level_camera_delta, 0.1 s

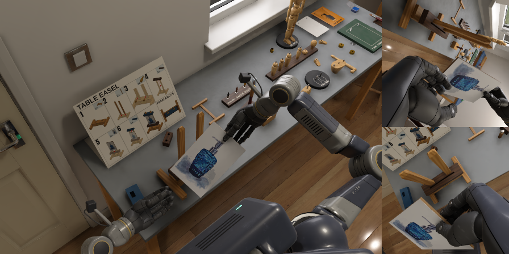R 106 873 617, -62 60 -51, 1 65 76, 0, tips 16 40 124, 21 54 126, 4 52 124, -13 49 121, -27 47 109. L -75 921 458, 83 -33 45, -1 -81 -58, 24, tips 15 -27 124, 20 -67 125, 4 -66 125, -12 -67 122, -27 -69 109. Base. Camera 1268, 0 80 60, 100 0 0

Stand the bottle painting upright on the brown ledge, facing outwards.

R501515510517493496500t503540476i497471484m501492496r501495498l500500500 L500500500500500500501t500500500i500500500m500500500r500500500l500500500 B500500500
